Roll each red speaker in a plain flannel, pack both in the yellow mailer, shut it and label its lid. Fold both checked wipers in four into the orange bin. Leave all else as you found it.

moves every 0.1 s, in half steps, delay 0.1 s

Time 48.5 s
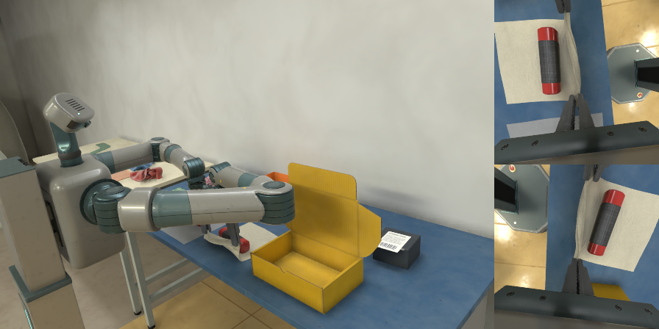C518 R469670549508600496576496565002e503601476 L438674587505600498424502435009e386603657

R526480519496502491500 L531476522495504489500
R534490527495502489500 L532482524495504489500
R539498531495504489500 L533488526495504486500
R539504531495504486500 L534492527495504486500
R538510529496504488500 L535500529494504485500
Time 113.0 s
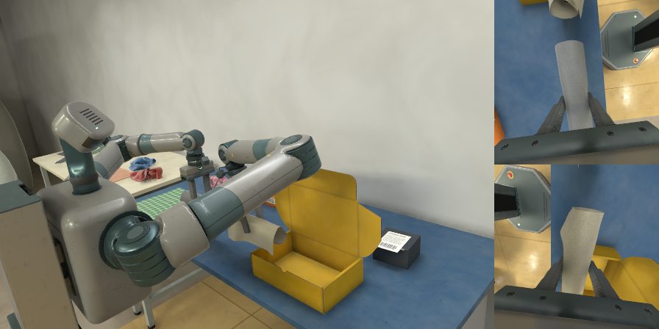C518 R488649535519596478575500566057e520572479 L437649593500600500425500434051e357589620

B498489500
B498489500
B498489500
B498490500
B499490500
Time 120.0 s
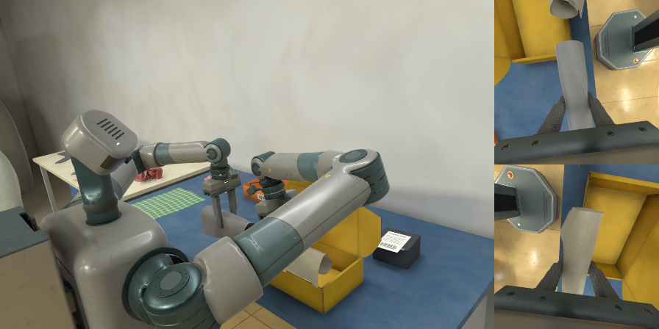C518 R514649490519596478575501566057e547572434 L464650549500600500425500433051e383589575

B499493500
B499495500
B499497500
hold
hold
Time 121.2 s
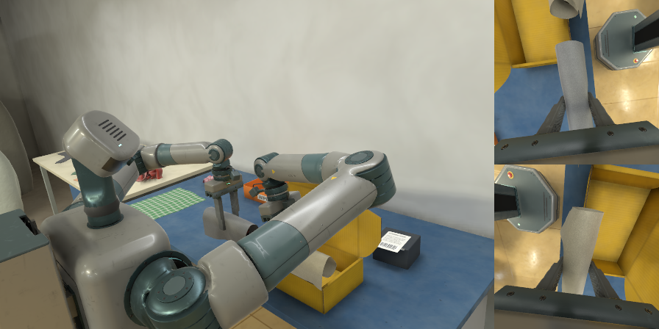C518 R516649487519596478575500566057e549572431 L465650546500600500425500433051e385589572

R520498559509498491500
R523498567510498490500
R526498567511498487500
R526496565511498487500
R528496561509500489500
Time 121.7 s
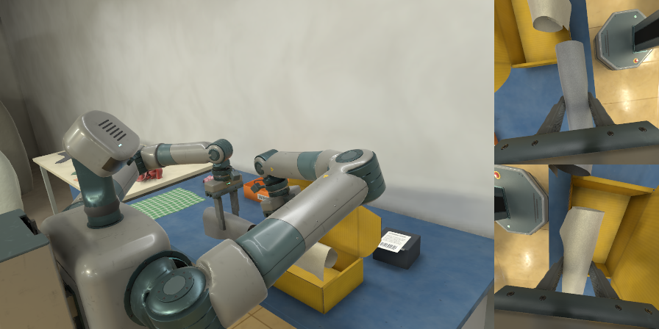C518 R520649499524595483574493567057e545573437 L465650546500600500425500433051e385589572

R529496555510500490500
R532498551510500490500
R531504547510498490500
R531512544
R532526541505498494500
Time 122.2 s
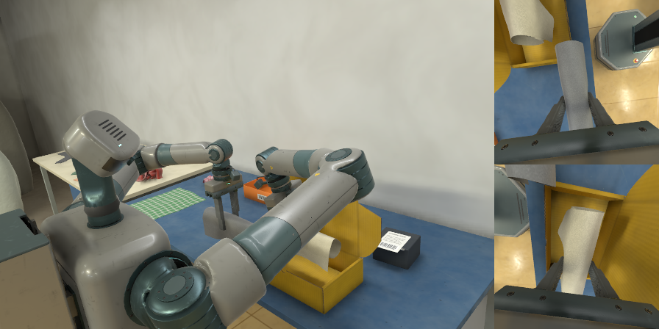C518 R526650511531594489573484566057e541574442 L465650546500600500425500433051e385589572

R532538538505500494500
R530550535505500494500
R528556529505500494500
R522558521
R515558514
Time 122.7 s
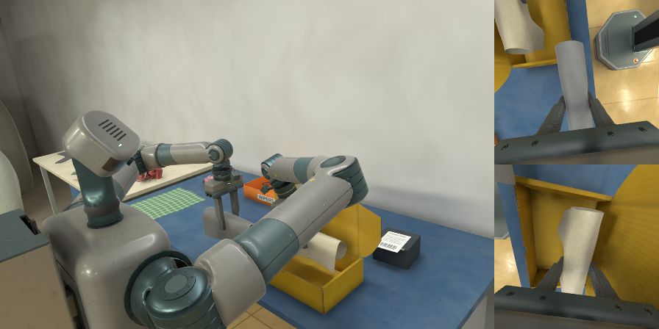C518 R532658519535593492572479566057e539579446 L465650546500600500425500433051e385589572

R510560507
R508562504502500499500
R504564502
R500562497
R495558493
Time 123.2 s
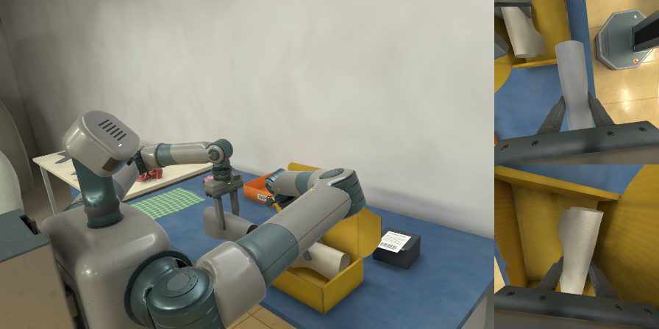C518 R534671522536593493572478566057e539588448 L465650546500600500425500433051e385589572

R491550491
R490540490
R491530491
R493518493
hold
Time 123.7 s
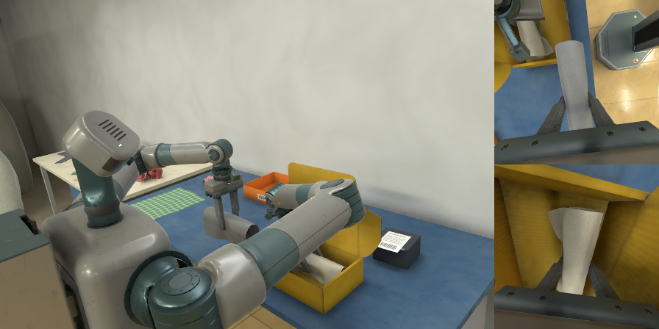C518 R533681521536593493572477566057e539594449 L465650546500600500425500433051e385589572

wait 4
R500496497
R502496496
hold
hold
hold
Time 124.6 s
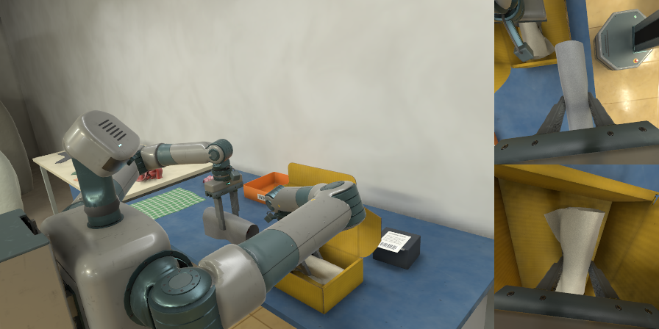C518 R533683520536593493572477566057e539595449 L465650546500600500425500433051e385589572

hold
R499496496500500500512
hold
hold
hold
R500498497
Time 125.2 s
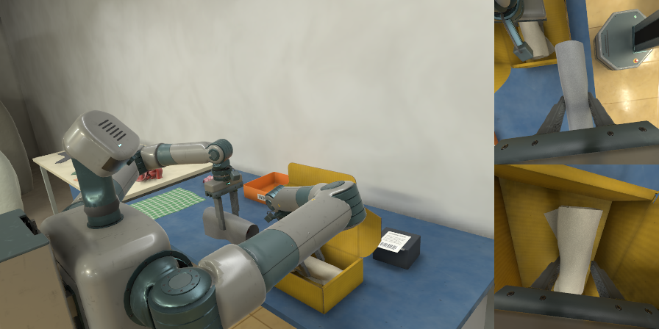C518 R533683520536593493572477566069e539595449 L465649546500600500425500433051e385589572

hold
R499490498
R496476498
R492458499502498499500
R489440498506496498500
R486432498510492497497
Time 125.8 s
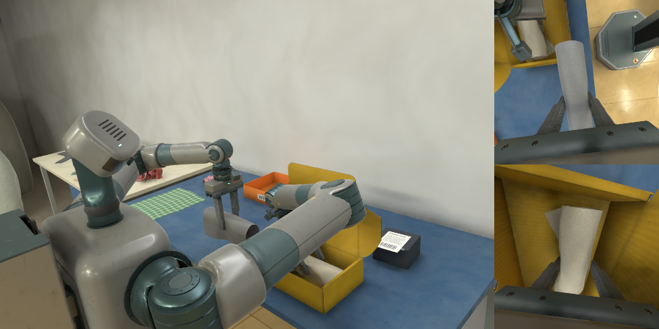C518 R533680520536593493572477566069e539593449 L465650546500600500425500433051e385589572

R485430496515488494500e514448475
R487440495517486493500
R488454494515488494500
R494470495510492497500
R495484496
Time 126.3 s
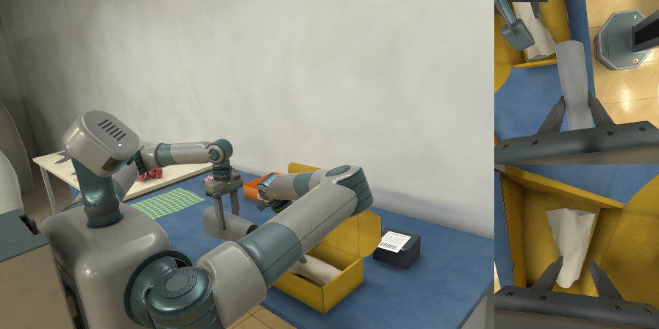C518 R530668520539592505566468568066e542583444 L465649545500600500425500433051e385589572

hold
hold
hold
R500482483503500505497
R500466468509500513492
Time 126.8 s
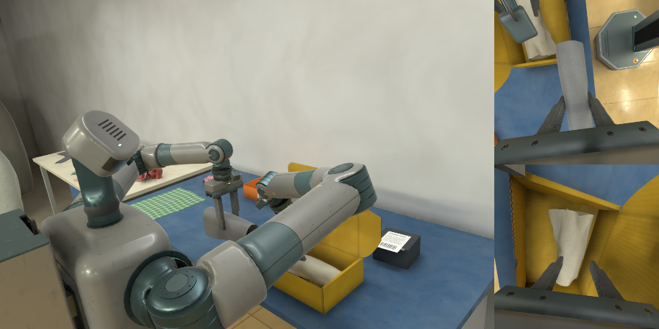C518 R529666520539592507565467569066e543582443 L465650546500600500425500433051e385589572

R502444447513500522500
R503430432518500532495
R507420424518500536500
R513414425521500539495 L502496496
R522414431521500539500 L517496483
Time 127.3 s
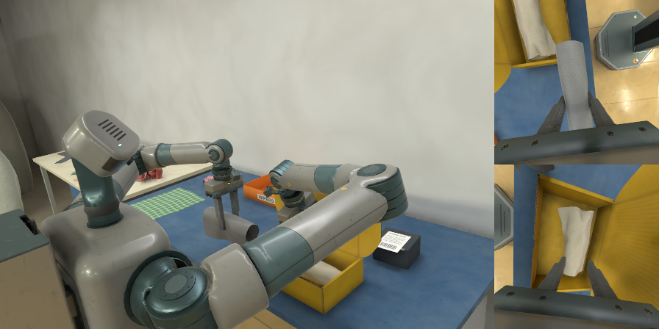C518 R530655509523596516570472566048e553578426 L465649545500600500425500433051e385589572

R531414434521500539496 L537494469502500499500
R542412435522498538500 L563494448
R553410433523496535496 L583494434503500498500
R562408432523496535500 L593494424
R568406430524496534496e517518368 L596494424502500496500e618492473
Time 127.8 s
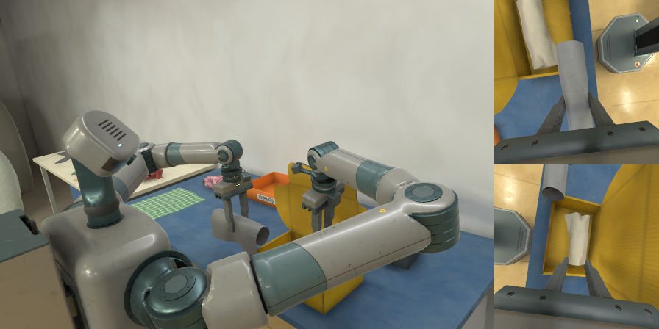C518 R538637496497595531575482563040e564579397 L476649538500600501425501433051e395588571

R572406432526496536500e510520380 L595494427502498496500e614490468
R571406437526494536496 L593496431504498495500e609492464
R566410448524494534500 L591496435e603490461
R560414460524496534497 L591496438504500495500
R548418478524496534500 L590498441
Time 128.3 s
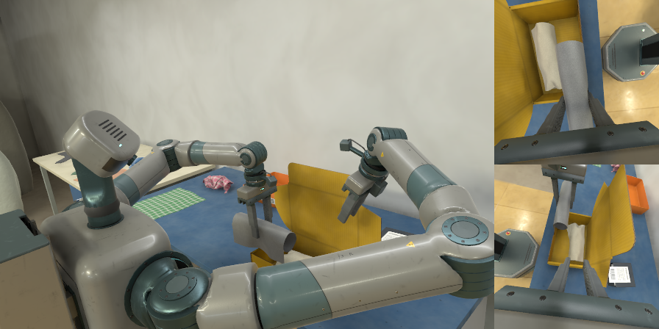C518 R553619484473585545576491564029e567583373 L495649524502600503426503433051e418586566

R539424497524496534500 L590504441
R537430525524494530500 L593524441
R540438550523494528496 L593544444
R544444572522494524500 L579566456
R545454581519496523500 L560578470e559548463
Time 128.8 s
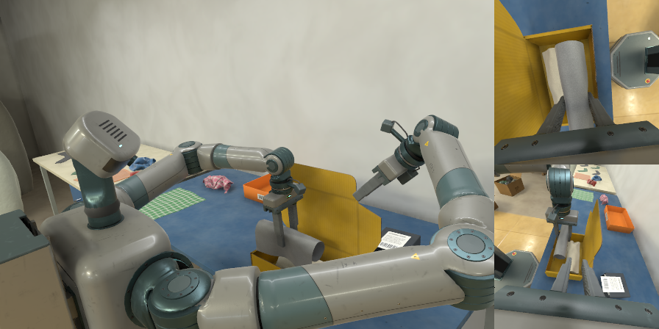C518 R562605487453569556575498566025e567587372 L515653513503600504426505433051e438588556

R537464577516496518500 L536586484e532548480
R526472565512498514500 L515582494
R513482542 L504572499
R505490521 L500558500
L496544498
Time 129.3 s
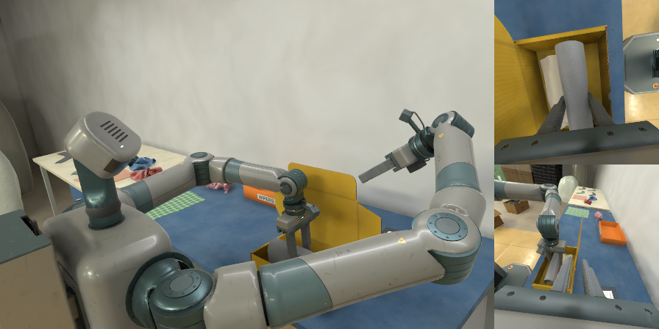C518 R569599500445558560574501568025e567588389 L521670511503600504426505433051e446597552

L491530494
L485522489
L480518485
L477524485
L477532485
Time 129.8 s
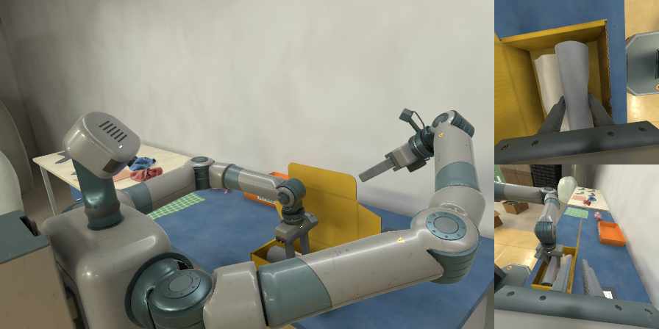C518 R569598500445557561574500567025e566588389 L520675509505600504426506433051e445601552

L481540487
L484544492
L490528493
L491514494
L492506496
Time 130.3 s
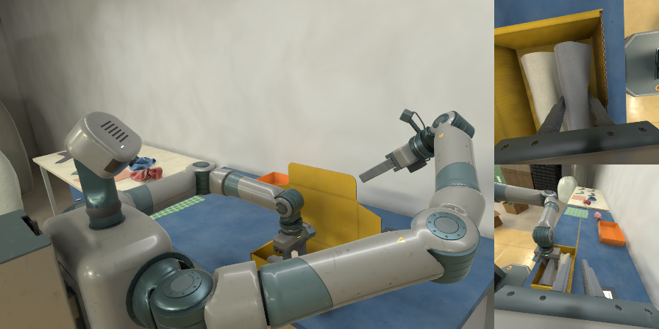C518 R569599501445557560574500567025e566589390 L517683507504600504426505433051e445605552

L494502499
hold
hold
hold
hold
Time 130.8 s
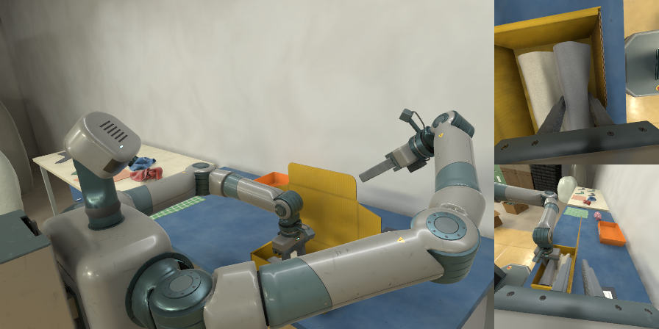C518 R569599500445557561574500567025e566588389 L516684506504600503426505433051e444606552

hold
hold
R494498502
R492498503
hold
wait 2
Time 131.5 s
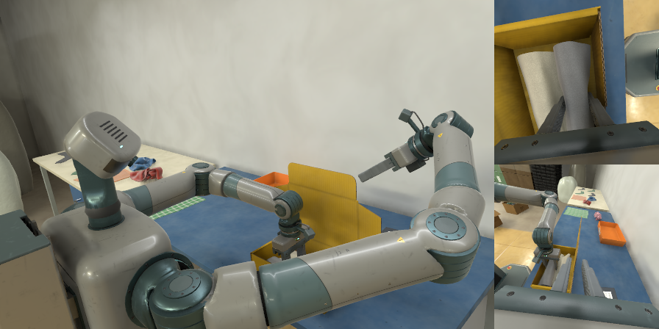C518 R569599501445557561574500567025e566589389 L516684506504600503426505433051e444606552

hold
L498500501500500500510
L498500501500500500509
hold
L498496501
L497478500
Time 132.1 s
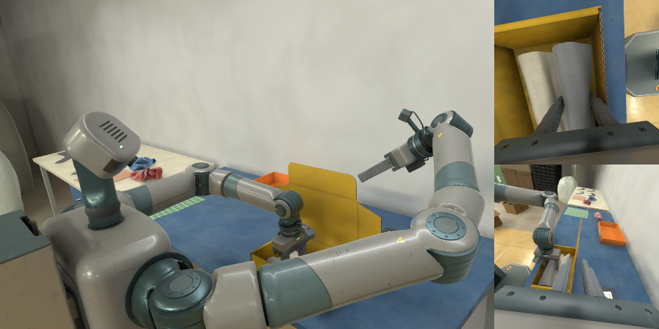C518 R569599501445557561574500567025e566589390 L516684506504600503426505433060e444606552

L496456501
L496424501e500454503
L494402502498500501493e500442503
L495384506497500502500e497434502
R497496500 L490380514496500505489e491432504
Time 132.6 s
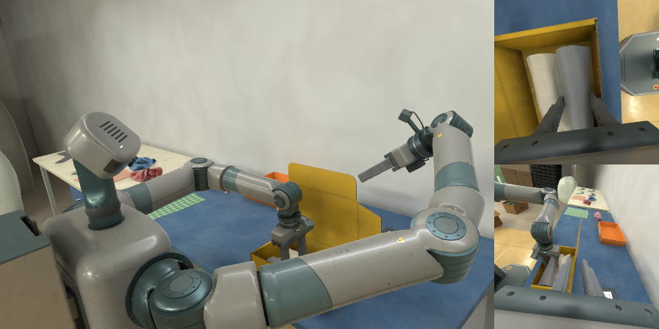C518 R569599501445557561574500567025e566589389 L516675507504600503426505433059e444600553

L488388521492500503500
L485394530490500500496
L479404539487500495500
L473412551483500490495
L466422563481500487500
